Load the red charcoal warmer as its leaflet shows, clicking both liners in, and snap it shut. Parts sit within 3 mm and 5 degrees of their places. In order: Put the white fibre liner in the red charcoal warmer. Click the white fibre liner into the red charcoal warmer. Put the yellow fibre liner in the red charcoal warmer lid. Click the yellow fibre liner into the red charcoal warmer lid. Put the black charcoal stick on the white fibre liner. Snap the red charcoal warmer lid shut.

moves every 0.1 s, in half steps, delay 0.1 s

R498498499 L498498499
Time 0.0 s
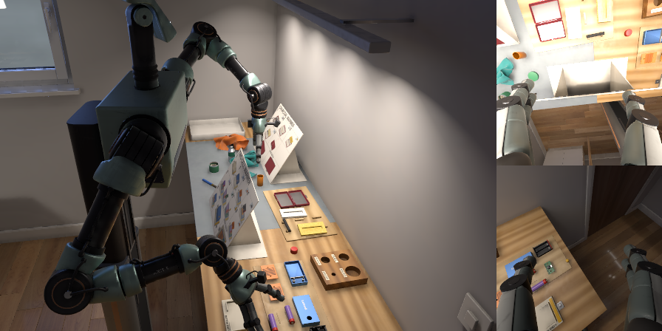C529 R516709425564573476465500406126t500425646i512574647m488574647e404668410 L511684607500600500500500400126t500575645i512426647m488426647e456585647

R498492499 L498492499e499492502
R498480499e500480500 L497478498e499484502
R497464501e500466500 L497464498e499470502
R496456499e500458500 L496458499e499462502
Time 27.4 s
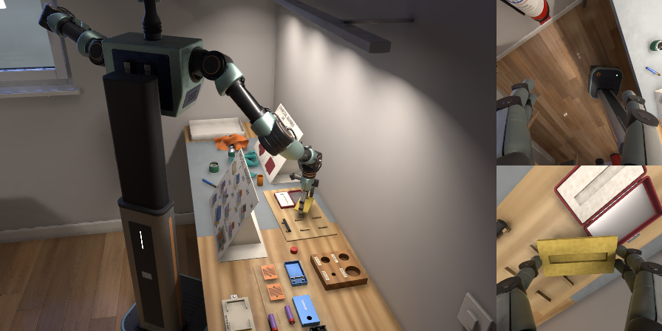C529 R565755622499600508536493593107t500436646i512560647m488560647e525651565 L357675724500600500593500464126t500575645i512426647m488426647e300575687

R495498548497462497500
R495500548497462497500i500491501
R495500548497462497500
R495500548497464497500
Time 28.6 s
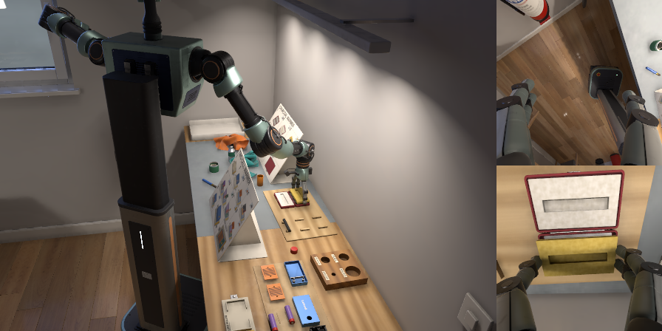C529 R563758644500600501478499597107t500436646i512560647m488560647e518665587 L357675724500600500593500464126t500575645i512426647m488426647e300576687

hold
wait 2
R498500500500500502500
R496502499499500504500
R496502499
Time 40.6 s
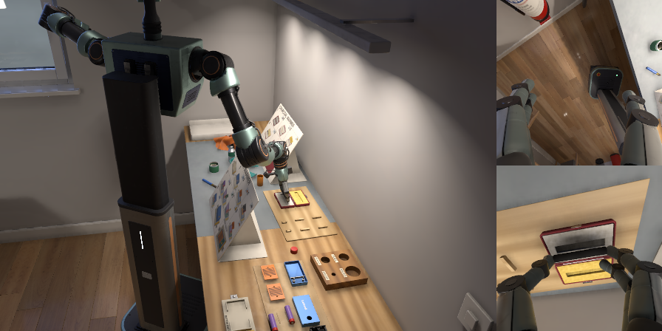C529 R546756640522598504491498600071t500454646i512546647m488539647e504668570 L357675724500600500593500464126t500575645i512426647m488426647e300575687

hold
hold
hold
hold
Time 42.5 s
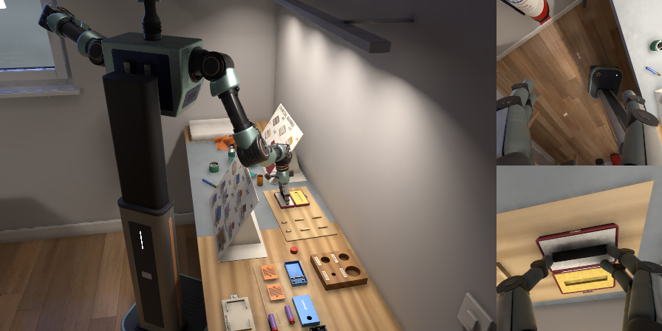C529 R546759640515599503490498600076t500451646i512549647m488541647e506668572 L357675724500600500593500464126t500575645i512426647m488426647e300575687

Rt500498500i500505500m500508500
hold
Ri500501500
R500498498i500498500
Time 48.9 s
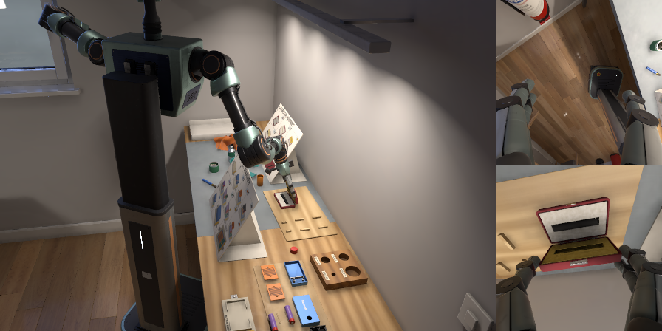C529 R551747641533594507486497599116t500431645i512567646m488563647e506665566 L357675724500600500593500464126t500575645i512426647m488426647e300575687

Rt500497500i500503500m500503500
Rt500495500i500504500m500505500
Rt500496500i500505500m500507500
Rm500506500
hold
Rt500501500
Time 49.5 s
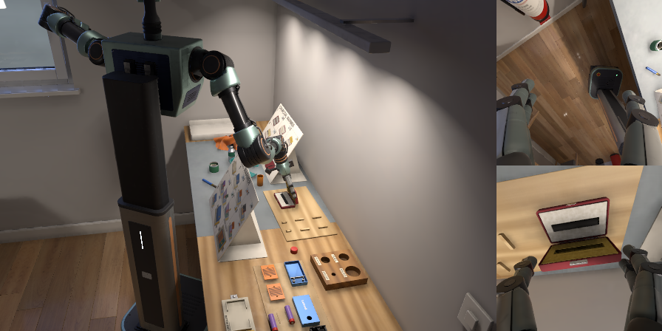C529 R551747641534594507486497599126t500426645i512573646m488571647e506665566 L357675724500600500593500464126t500575645i512426647m488426647e300575687

hold
R499498498499498504500
R499498498496492509500
R500498498492486515500i500499500
R502498499491480520500
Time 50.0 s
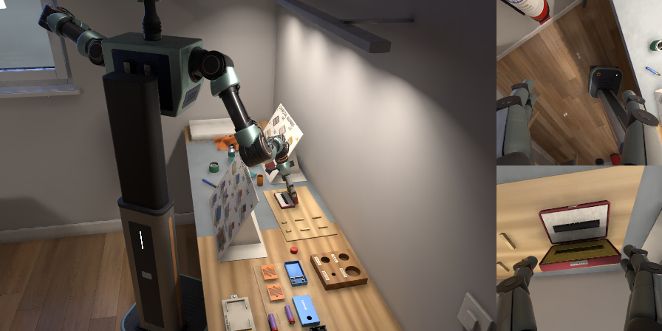C529 R550747641529596506483499598126t500427645i512573646m488571647e508664566 L357675724500600500593500464126t500575645i512426647m488426647e300575687

R502498499490480522500
R502498499493484519500
R500498498495490511500
hold
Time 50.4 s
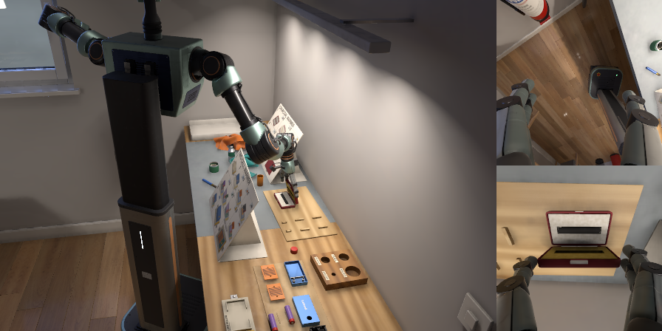C529 R551747641515599503470501595126t500427645i512572646m488571647e514662569 L357675724500600500593500464126t500575645i512426647m488426647e300575687

hold
hold
R500498498t500506500i500494500m500496499
hold
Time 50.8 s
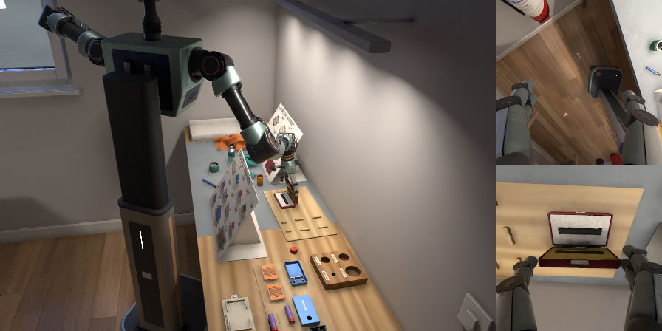C529 R550746641514599503469502595125t500428645i512570646m488570647e514662569 L357675724500600500593500464126t500575645i512426647m488426647e300575687

Ri500495500m500496499
Rt500500501m500499501
Rt500503501i500497501m500497501
hold
R496498499t500505501i500497501m500496501
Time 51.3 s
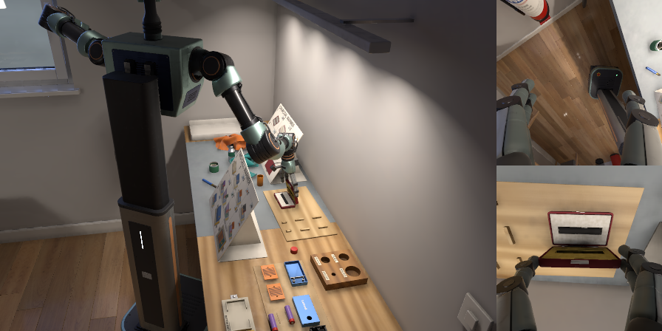C529 R550746641514599503469502595116t500432646i512565647m488567647e514662569 L357675724500600500593500464126t500575645i512426647m488426647e300575687

R490498498i500497501m500496501
R481502495m500495501
R471504491
R464512489i500499500
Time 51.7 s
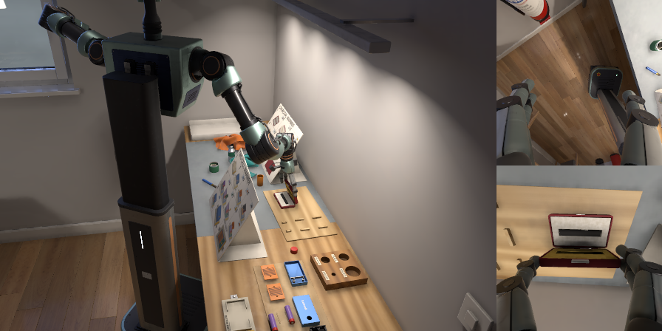C529 R549747641514599503469502595114t500433646i512562648m488567647e513662569 L357675724500600500593500464126t500575645i512426647m488426647e300575687

R460520488t500504501
R458530488
R461540491
R473542493
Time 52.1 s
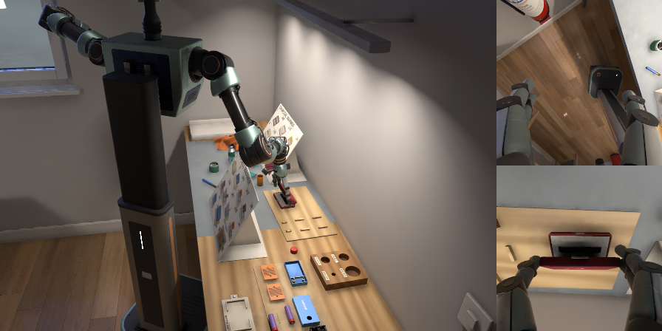C529 R539752638514599503469502595113t500434646i512561648m488567647e504666567 L357675724500600500593500464126t500575645i512426647m488426647e300575687

R483538496
R490530498
R497522497
R499512498
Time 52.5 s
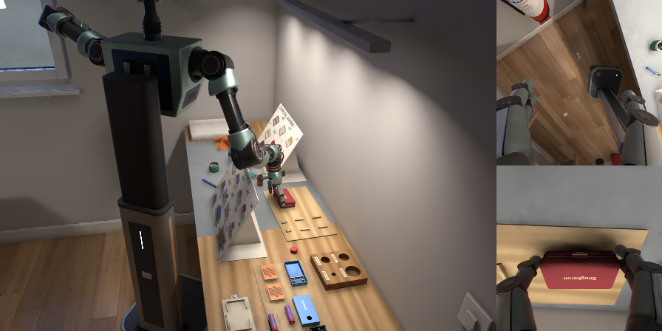C529 R536760638514599503469502595113t500433646i512561648m488567647e499669569 L357675724500600500593500464126t500575645i512426647m488426647e300575687

hold
hold
Rt500503501m500496501
R500496498t500501500m500499500
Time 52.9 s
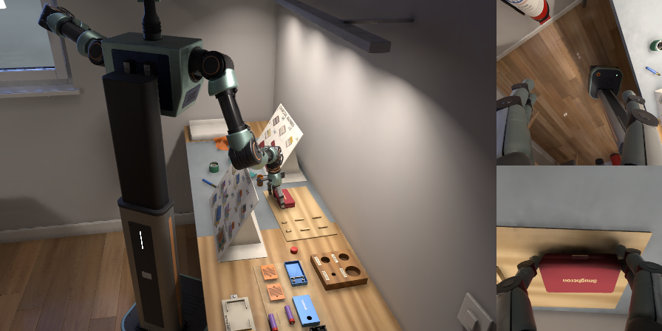C529 R536761638514599503469502595113t500433646i512561648m488567646e499670570 L357675724500600500593500464126t500575645i512426647m488426647e300575687

R499484498t500499500i500501500m500501500
R497468495502500500500t500498500i500503500m500502500
R497446495505500497500t500496500i500504500m500503500
R497428495508500492500t500495500i500505500m500504500
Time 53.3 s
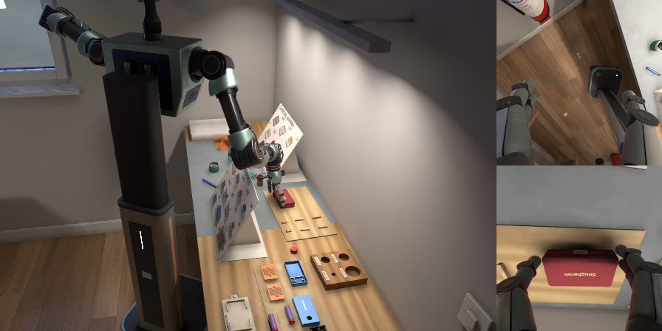C529 R536756637514599504469501595117t500432646i512562648m488569646e500668568 L357675724500600500593500464126t500575645i512426647m488426647e300575687

R499426496513500489500t500494500i500509500m500505501
R501434496515498487500i500508499m500503500
R502450499511498488500i500506499
R502468500508500492500
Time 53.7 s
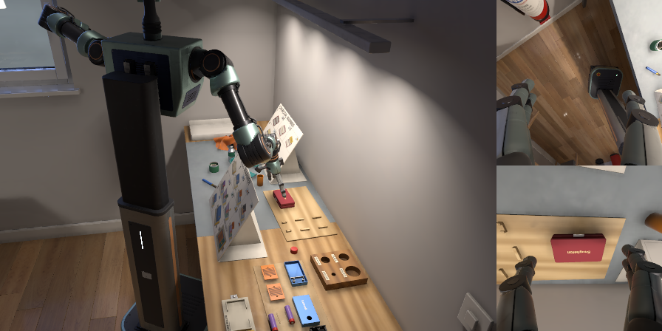C529 R536740637523596513468495595126t500425646i512572647m488574646e507658556 L357675724500600500593500464126t500575645i512426647m488426647e300575687

R500484500
hold
Ri500501500
hold
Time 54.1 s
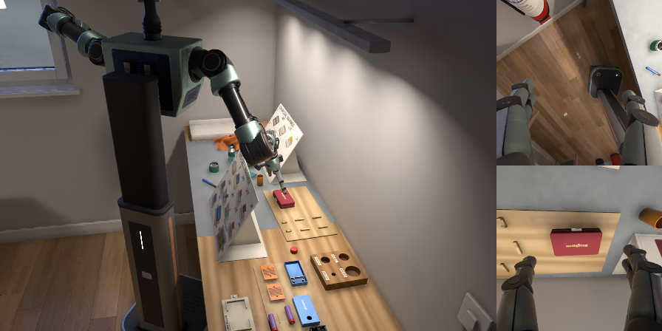C529 R536739638525596515468493595126t500425646i512573647m488574646e508656555 L357675724500600500593500464126t500575645i512426647m488426647e300575687

hold
hold
hold
hold
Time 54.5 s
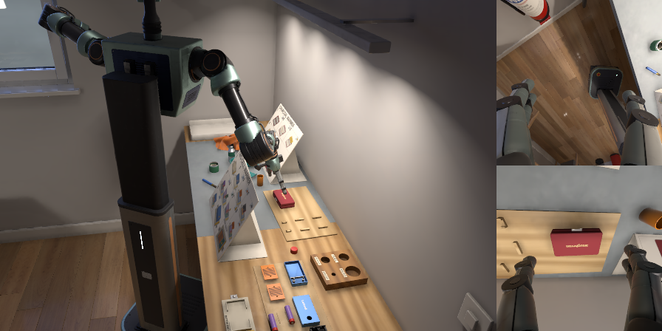C529 R536739638525596515468493595126t500425646i512574647m488574646e508656555 L357675724500600500593500464126t500575645i512426647m488426647e300575687

hold
hold
hold
hold
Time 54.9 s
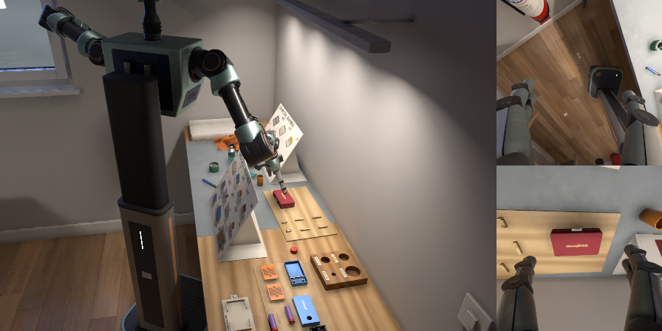C529 R536739638525596515468493595126t500425646i512574647m488574646e508656555 L357675724500600500593500464126t500575645i512426647m488426647e300575687

done
